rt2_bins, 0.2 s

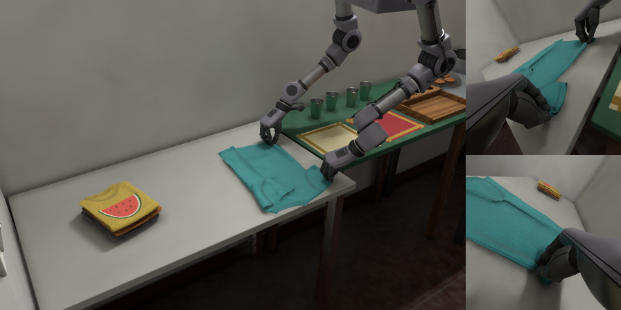R 302 -125 816, 3 15 -99, 99 15 5, 0, tips 14 37 126, 21 52 126, 5 53 125, -11 52 122, -29 49 109. L 194 159 817, 2 -19 -98, -96 28 -7, 0, tips 15 -39 125, 21 -54 126, 5 -53 125, -11 -52 122, -29 -52 110. Base. Camera 926 1294 1703, -26 -81 -52, -95 32 -2

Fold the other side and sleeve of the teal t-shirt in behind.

0 129 128 128 128 128 128 254 128 124 128 129 129 129 128 126 129 128 126 128 128 128 128 128 127 128 128 128 128 255 128 125 128 128 130 128 128 130 128 128 130 128 128 129 128 128 128 128
